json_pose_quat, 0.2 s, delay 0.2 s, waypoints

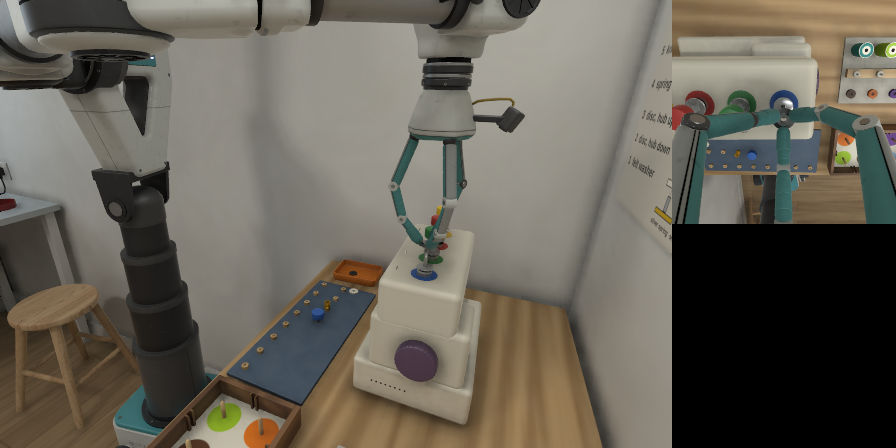R 644 -176 293, 0 0 -100, -66 -75 0, 12, tips 0 -11 198, 11 7 199, -12 6 199. Base. Camera 615 -671 500, -20 91 -36, 98 22 1
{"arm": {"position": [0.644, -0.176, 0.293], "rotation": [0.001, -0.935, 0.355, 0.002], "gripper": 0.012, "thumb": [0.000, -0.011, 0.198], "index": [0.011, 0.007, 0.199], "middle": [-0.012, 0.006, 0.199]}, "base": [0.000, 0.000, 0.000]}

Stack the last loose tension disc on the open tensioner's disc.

{"arm": {"position": [0.644, -0.175, 0.291], "gripper": 0.000, "thumb": [0.000, 0.001, 0.193], "index": [-0.007, -0.004, 0.191], "middle": [0.007, -0.004, 0.191]}, "base": [0.000, -0.001, 0.000]}
